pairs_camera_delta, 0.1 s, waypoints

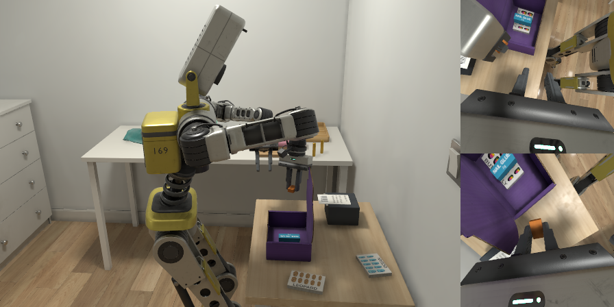R 227 121 1481, -7 98 18, -85 -16 51, 22. L 127 55 1535, -1 96 -27, -100 2 9, 33. Base. Camera 1543, -3 -94 -35

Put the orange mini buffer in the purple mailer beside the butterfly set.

R: position x=-42 y=+54 z=-65 rotation rx=-1.0 ry=-21.4 rz=-8.0 grip=-1 | L: position x=-3 y=+3 z=-1 rotation rx=+0.3 ry=+0.9 rz=+1.3 | base forward=+0 left=+0 turn_left=+0.0
